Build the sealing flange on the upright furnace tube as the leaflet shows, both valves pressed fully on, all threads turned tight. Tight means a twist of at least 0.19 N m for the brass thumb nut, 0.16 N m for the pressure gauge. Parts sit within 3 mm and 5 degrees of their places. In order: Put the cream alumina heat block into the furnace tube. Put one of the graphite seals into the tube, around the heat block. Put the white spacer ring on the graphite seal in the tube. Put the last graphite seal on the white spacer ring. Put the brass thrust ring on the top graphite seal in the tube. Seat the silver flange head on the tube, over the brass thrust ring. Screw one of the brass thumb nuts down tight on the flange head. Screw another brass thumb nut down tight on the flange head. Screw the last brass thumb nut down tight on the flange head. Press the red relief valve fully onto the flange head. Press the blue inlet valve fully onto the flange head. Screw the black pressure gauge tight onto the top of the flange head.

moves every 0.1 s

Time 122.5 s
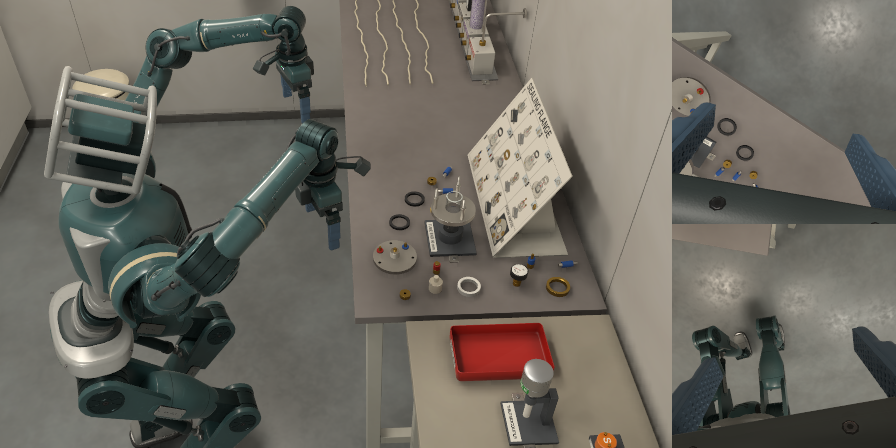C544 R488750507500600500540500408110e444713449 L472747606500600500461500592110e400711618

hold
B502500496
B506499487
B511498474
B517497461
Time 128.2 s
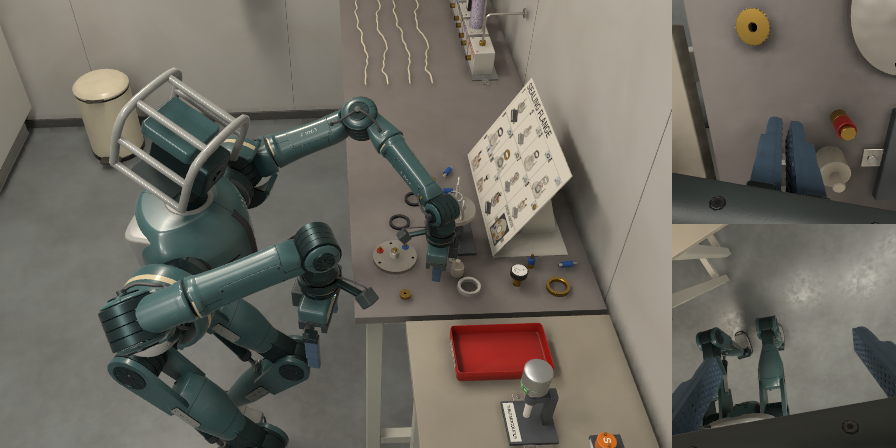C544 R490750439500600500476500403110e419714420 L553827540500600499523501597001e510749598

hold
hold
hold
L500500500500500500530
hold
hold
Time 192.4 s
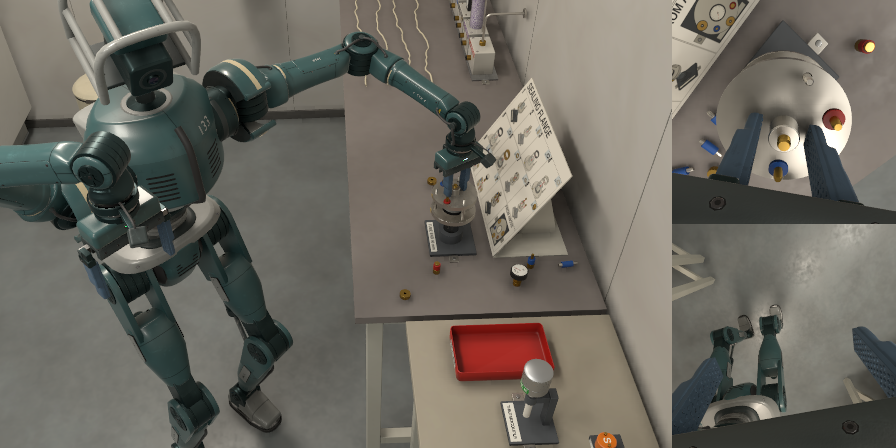C544 R420704436500600500431500427110e349667454 L567796584500600500413500450036e510724630

hold
hold
hold
L500488500
L500478501
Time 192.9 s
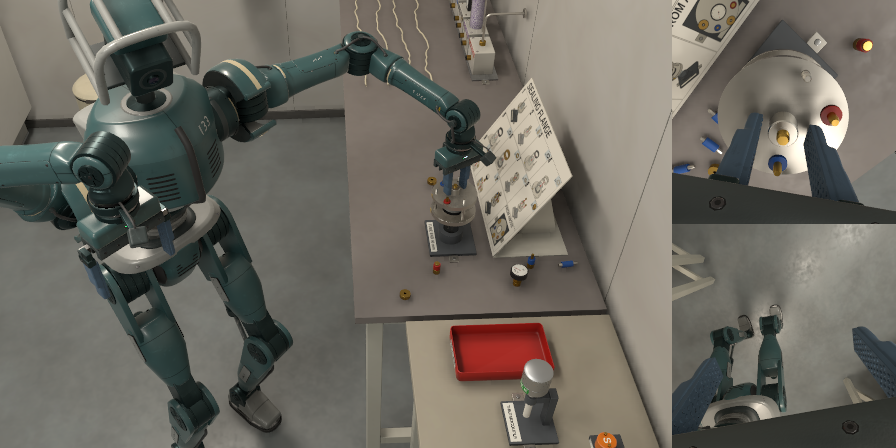C544 R420704436500600500431500427110e349667454 L567793584500600500413500450036e509724630

L499475505
L497480512500499500508
L493486526500494500500
L490493541500488500500
L489500549500480500500e474508528
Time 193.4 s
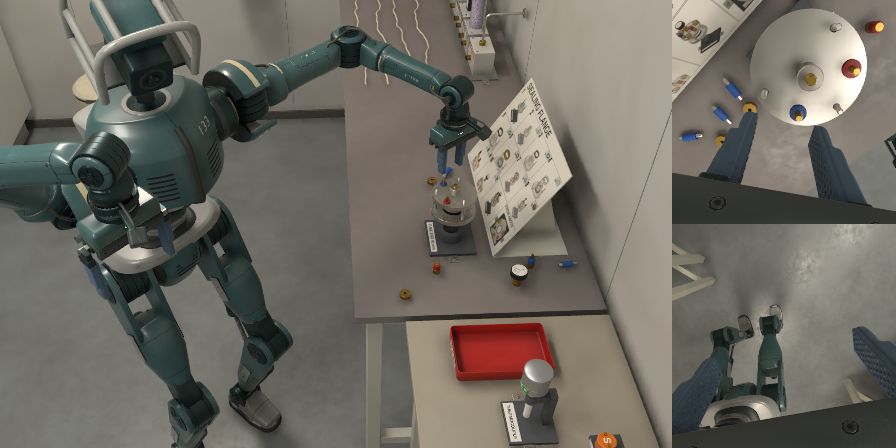C544 R420704436500600500431500427110e349667454 L564785597500600500420500440044e503724638

L490508550500475500500e474509524
L493521546500471501500e479508518
L496532541500470501500e485505511
L498538538501470500500
L500539535500471500500
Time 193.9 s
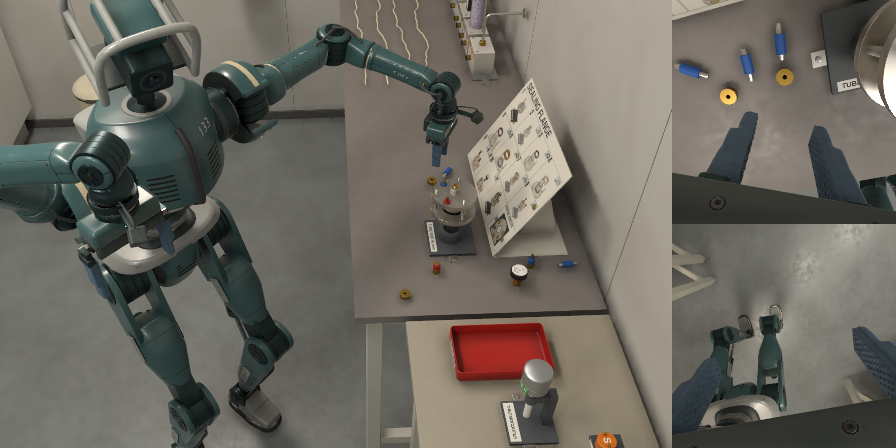C544 R420704436500600500431500427110e349667454 L561799620500600500461500408044e493728647

L499541535500475500500
L500541534500480500500
L500542534500488500500
L500540531
L500533524
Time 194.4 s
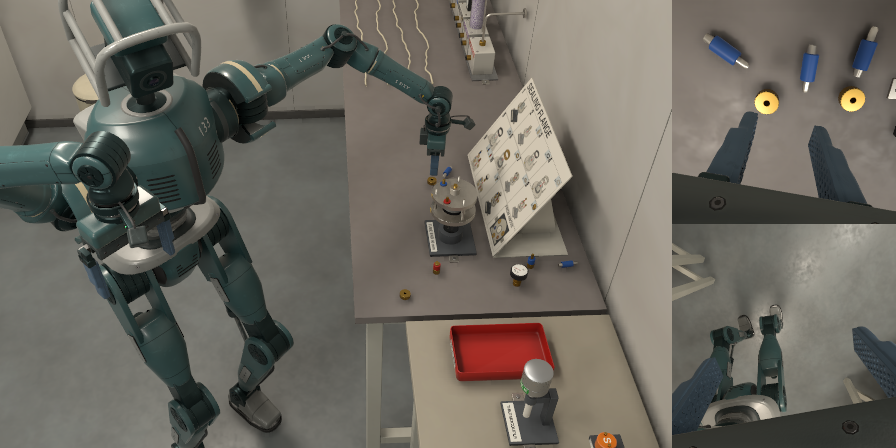C544 R420704436500600500431500427110e349667454 L561821637499600499485499401044e496727645

L500525516
L500513507
L500505502
L500500500501500499500
L500500500
